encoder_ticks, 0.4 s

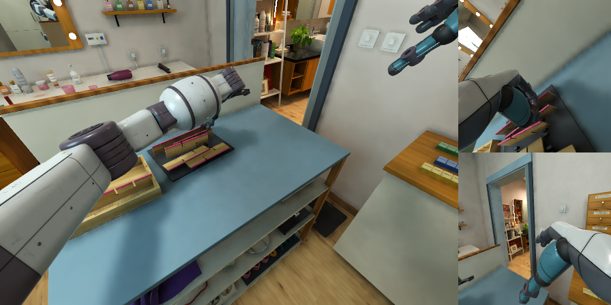R joints 80 52 -12 133 42 -91 77, 679 -278 1328, 62 38 -69, 77 -48 42, 119, tips 21 -14 152, 30 130 154, 6 130 155. L joints 102 19 -69 61 26 -101 74, 962 206 945, -11 20 -97, -68 -73 -7, 12, tips 21 -42 153, 30 -75 154, 6 -74 154. Torso joints 433. Base. Camera 222 11 1397, 77 10 -63, 13 -99 0
2964,2645,1909,3559,2523,1013,2924,119,21,-14,152,30,130,154,6,130,155,3208,2263,1268,2738,2344,900,2894,12,21,-42,153,30,-75,154,6,-74,154,433,0,0,2048

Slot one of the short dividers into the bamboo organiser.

2964,2645,1910,3560,2524,1012,2924,119,21,-14,152,30,130,154,6,130,155,3192,2257,1268,2722,2334,917,2902,12,21,-42,153,30,-75,154,6,-75,154,433,0,0,2048
